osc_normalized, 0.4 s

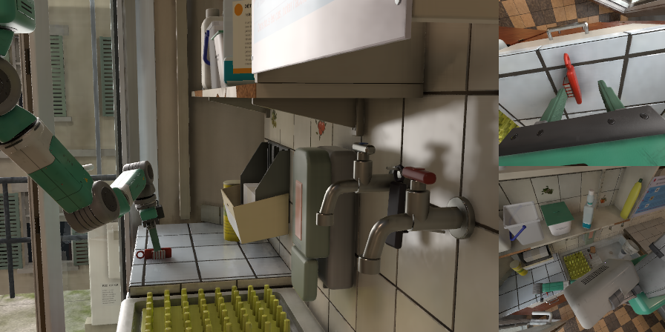R 485 -314 43, 2 -21 -98, 100 8 0, 59. Base. Camera -1055 -336 493, 98 -17 -14, -17 -99 0

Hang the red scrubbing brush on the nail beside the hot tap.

[-0.082, -0.021, -0.012, 0.327, 0.020, -0.023, 0.01, 0.000, 0.000, 0.000]
